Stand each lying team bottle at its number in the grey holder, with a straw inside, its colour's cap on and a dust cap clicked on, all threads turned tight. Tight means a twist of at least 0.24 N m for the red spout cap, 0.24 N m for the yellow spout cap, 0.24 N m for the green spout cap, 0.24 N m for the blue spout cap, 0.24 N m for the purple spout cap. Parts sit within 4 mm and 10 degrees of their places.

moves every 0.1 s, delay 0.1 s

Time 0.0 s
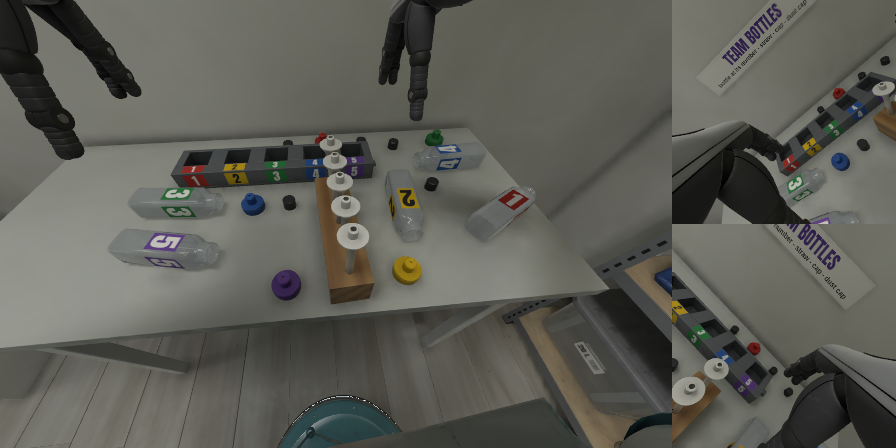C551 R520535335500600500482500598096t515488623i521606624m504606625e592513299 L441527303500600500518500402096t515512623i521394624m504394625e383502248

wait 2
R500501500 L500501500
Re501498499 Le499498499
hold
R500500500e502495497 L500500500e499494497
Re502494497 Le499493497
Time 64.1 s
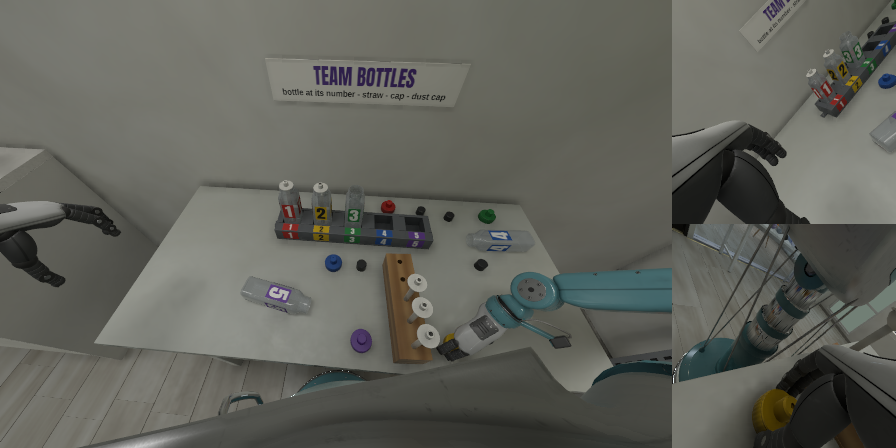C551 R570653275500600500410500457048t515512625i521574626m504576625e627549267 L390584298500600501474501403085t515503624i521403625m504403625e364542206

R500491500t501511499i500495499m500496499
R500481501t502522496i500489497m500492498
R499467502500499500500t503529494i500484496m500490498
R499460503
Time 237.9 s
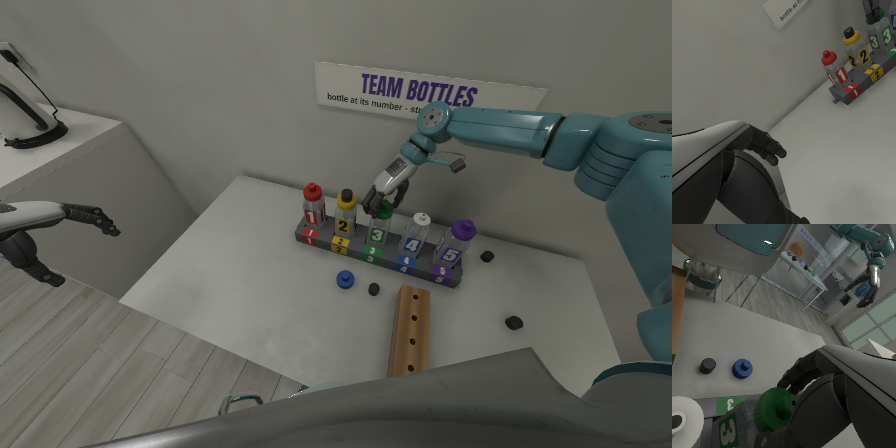C551 R528610347501600500411501454052t515513624i521579625m504580625e591544309 L390584298500600501474501403085t515503624i521403625m504403625e364542206

Rt500504500i500495500m500495500
R500500500500502500500t500499500i499500500m500495500
R500500500500513500500t500505500i500497500m500499500
R500500500500526500500t501516498i500491499m500497499
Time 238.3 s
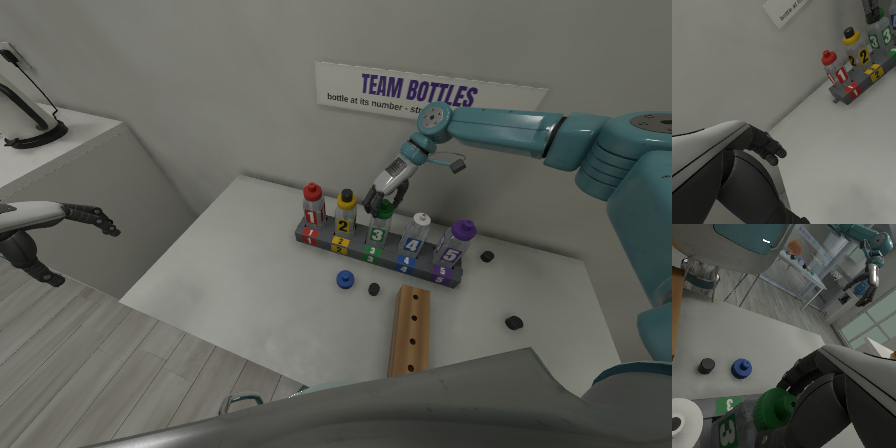C551 R528610347501600500408501461047t515513625i521576625m504576626e593544308 L390584298500600500474501403085t515503624i521403625m504403625e364542206

R500501500500538500500t502526495i500485497m500494498e526489484
R500501500500544500500t502526494i499484496m500492497
R500501500500543500500t502527494i499481496m500489498
R500500501500538501500e511479491
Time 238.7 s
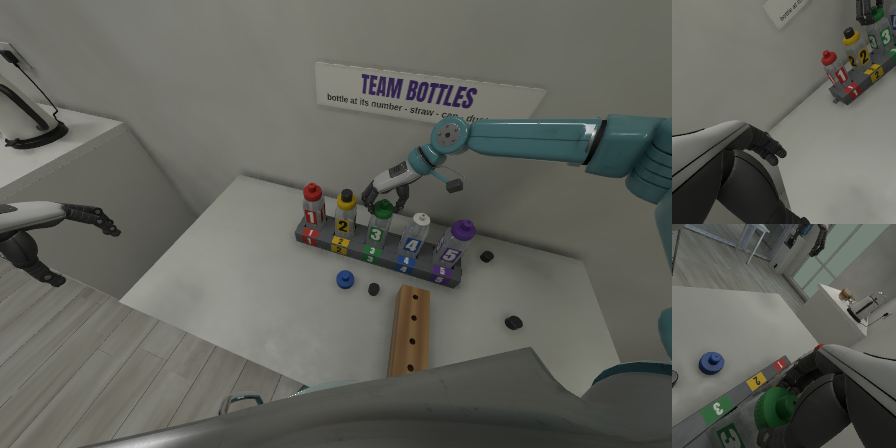C551 R528611348502600500402502520043t515517624i521575625m504576625e603539302 L390585298500600501474501403085t515503624i521403625m504403625e364542206

R500500501500532501500t503527494i499482496m501489498
R500501500500527500500e503492497
R499501499500526500500
R500501500500527500500
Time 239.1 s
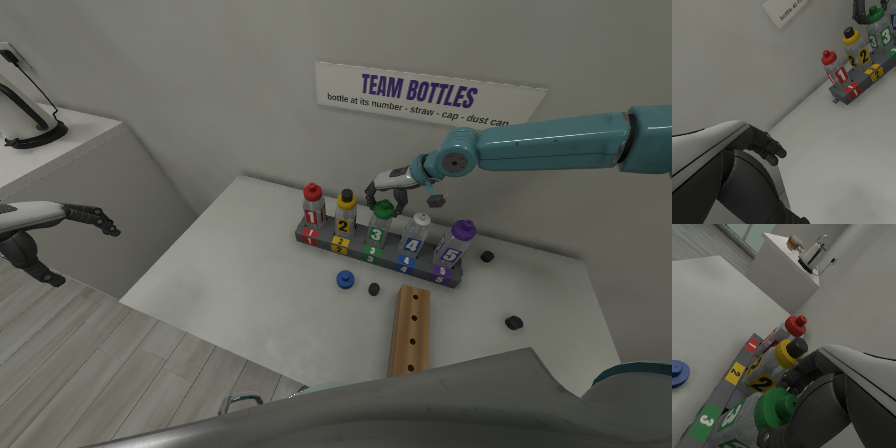C551 R528610348501600500416501555043t514517625i521574625m504575626e604533300 L390584298500600500474501403085t515503624i521403625m504403625e364541206

R501501501499531500500
R501501501500536500500
R501501501500543500500
R500501502500549500500e477509517
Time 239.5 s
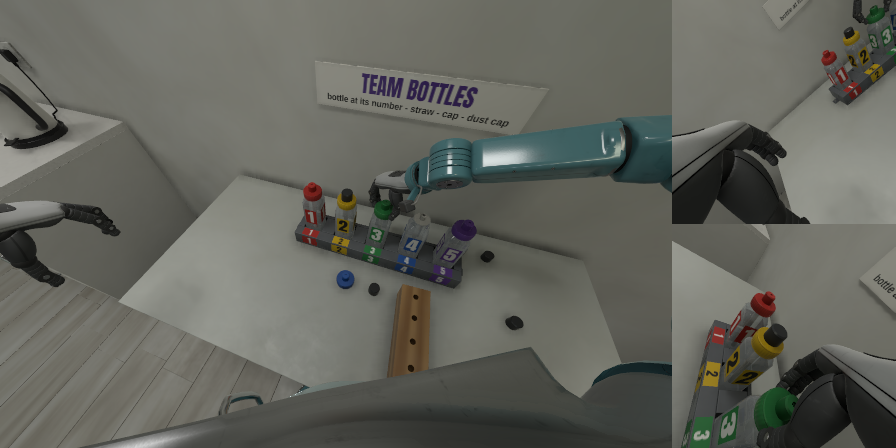C551 R528610348501600500459501591043t515517625i521574625m504575626e603537302 L390584298500600501474501403085t515503624i521403625m504403625e364542206

R500501502500552500500
R500501501500552500500e462506523
R501501501500552499500
R501501500500552499500t504527493m500490497e456504520
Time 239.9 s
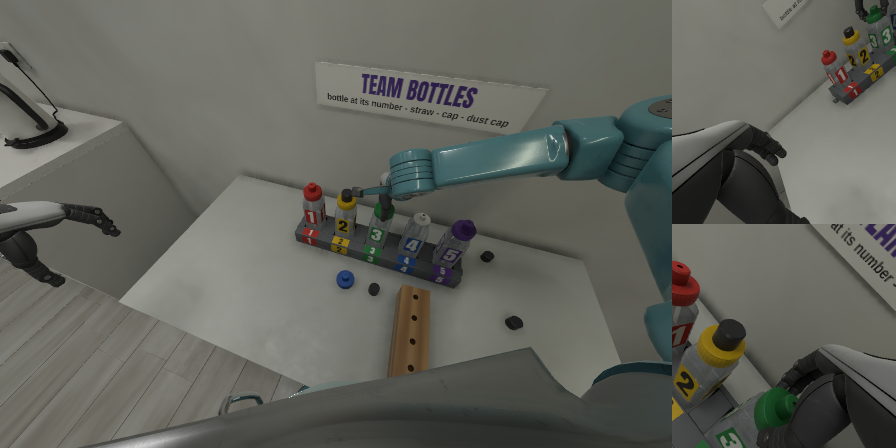C551 R528610348500600500534500594043t515517625i521574625m504575626e588540311 L390584298500600500474501403085t515503624i521403625m504403625e364542206

R501501500500552500500
R501501500500552499500e460509512
R500502499500552499500e459501510
R500501499500550499500e460488508
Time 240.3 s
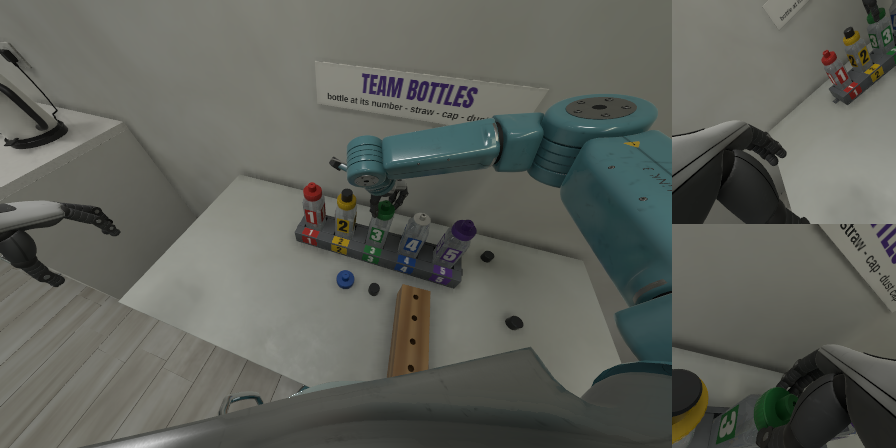C551 R528610348500600500585500552043t515517624i522574625m504575625e575543315 L390584298500600501474501403085t515503624i521403625m504403625e364542206

R501501499500541499500e469485505
R501501499500531500500t511527494m500488497
R501501498500518500500t516527494e492499500
Rt519527494i497485496
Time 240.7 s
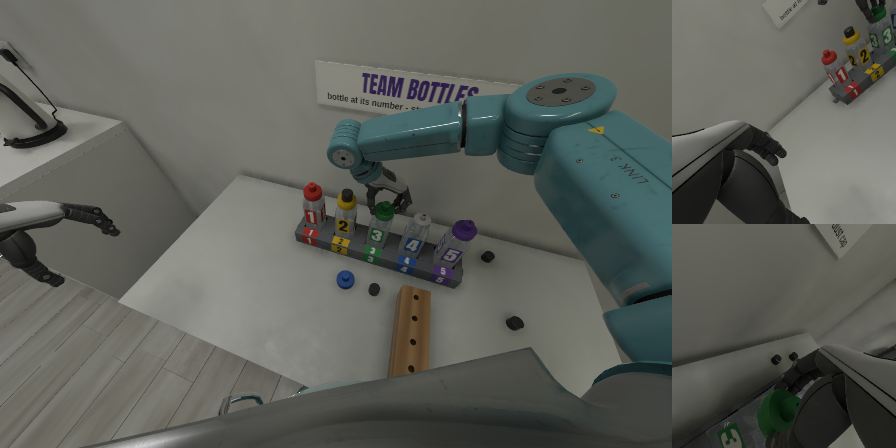C552 R529610349501600500600499502042t505518623i523572625m506577626e563538317 L390584298500600500474500403085t515503624i521403625m504403625e364542205

hold
R500501497t521528493m498487496
Rt515521497i498489498m499490498
R500501497499501501500t506507500i499496499m499496499
R500500497499499501500t499500500i500501500m500501500
